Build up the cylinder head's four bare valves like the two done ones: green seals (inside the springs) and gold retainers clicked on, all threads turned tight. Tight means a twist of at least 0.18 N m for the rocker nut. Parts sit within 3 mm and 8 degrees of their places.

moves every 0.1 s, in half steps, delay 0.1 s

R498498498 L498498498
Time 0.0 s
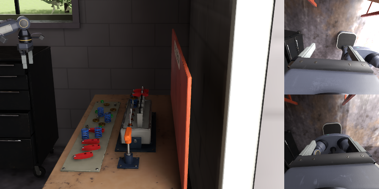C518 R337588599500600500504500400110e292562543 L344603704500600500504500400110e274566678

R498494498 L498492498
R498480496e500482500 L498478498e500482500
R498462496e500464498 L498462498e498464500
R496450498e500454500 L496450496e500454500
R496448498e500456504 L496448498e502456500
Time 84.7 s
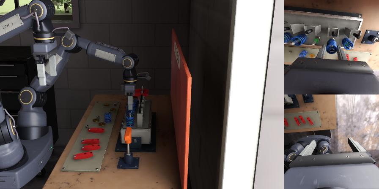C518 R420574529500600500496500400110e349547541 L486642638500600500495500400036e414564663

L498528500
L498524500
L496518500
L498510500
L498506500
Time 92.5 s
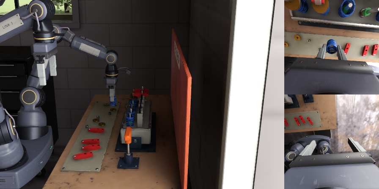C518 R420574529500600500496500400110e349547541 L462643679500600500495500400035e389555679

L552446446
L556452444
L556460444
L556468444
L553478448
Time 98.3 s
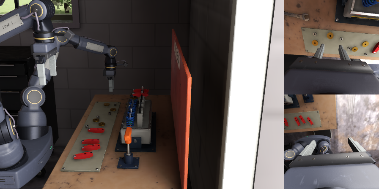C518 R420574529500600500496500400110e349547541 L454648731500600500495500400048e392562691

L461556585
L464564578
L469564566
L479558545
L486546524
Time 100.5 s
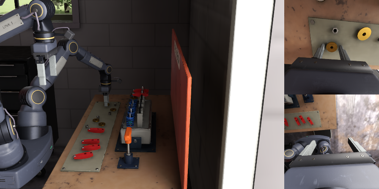C518 R420574530500600500496500400110e349547541 L444678754500600500495500400048e400577706

L498498498500500500460
hold
hold
hold
hold
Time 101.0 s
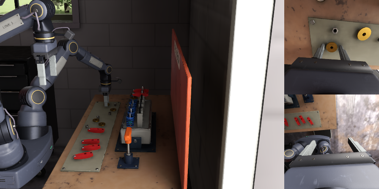C518 R420574530500600500496500400110e349547541 L444679754500600500495500400048e400577706

hold
L498498498500500500490
L498496498500500500490
L498496498500500500490
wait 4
L498486498
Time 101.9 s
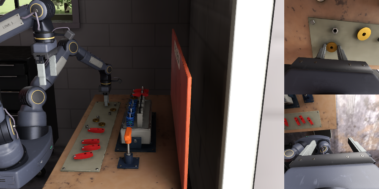C518 R420574530500600500496500400110e349547541 L444678754500600500495500400036e400577706

L498470498
L500448496
L501430492
L511416475500498500500
L521410453500494500500
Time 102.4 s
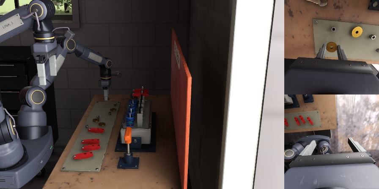C518 R420574530500600500496500400110e349547541 L445667753500600500496500400036e397573703

L531414432500492500500
L536426422500492500500
L541436415500492500500
L543444411500492500500
L546450404500492500500
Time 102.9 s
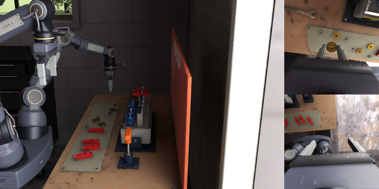C518 R420574529500600500496500400110e349547541 L455647734500600500503500400036e394564693

L546458406500492500500
L546462404500494500500
L548466402498494500500
L548470400498492498500
L548474402500492500500
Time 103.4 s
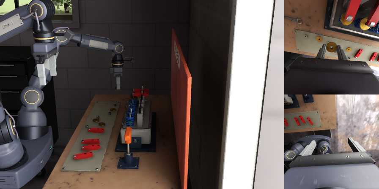C518 R420574529500600500496500400110e349547541 L468637709500600500509500400036e395560685

L550476402500492500500
L551482398500492500500
L550488400500492498500
L548494402500494498500
L538502419500494500500
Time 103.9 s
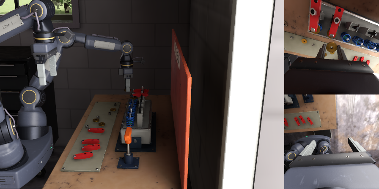C518 R420574529500600500496500400110e349547541 L482633683500600500517500401036e403561677

L528510441500492500500
L518514464498492500500
L508516481498492500500
L501516492
L498514498
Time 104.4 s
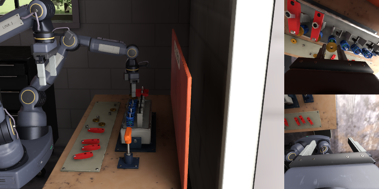C518 R420574529500600500496500400110e349547542 L488636671500600500524500403036e411564672

L498512500
L498510500500502498500
L498506500500516498500
L498504500500530500500
L496506500500538500500
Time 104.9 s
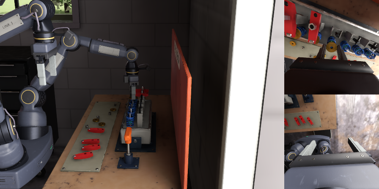C518 R420574529500600500496500400110e349547542 L488639671500600500516500401036e411564672

L498506500502536500500
L498502500502522500500
L498500498500508500500
hold
hold
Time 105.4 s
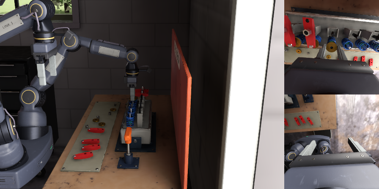C518 R420574529500600500496500400110e349547541 L488641671500600500495500400036e411565673

L496504500
L496510500
L498514500
L498518500
L498528500
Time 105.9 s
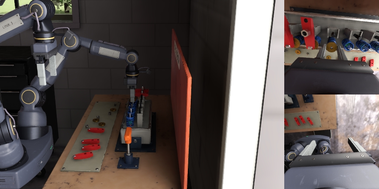C518 R420574529500600500496500400110e349547542 L488643671500600500495500400036e412565674

L496534500
L496526500
L496524500
hold
hold
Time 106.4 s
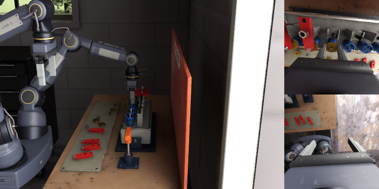C518 R419574529500600500496500400110e349546541 L488645671501600500495500400036e412565674

hold
L496514498
L496506498
L496500498
L496498498500500502510
L496496498500500500509
hold
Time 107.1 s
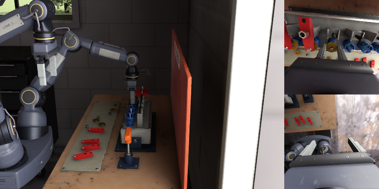C518 R420574529500600500496500400110e349547541 L488645671500600500495500400036e412565674

hold
L498494500
L498486500
L498472500500500500503
L498450500
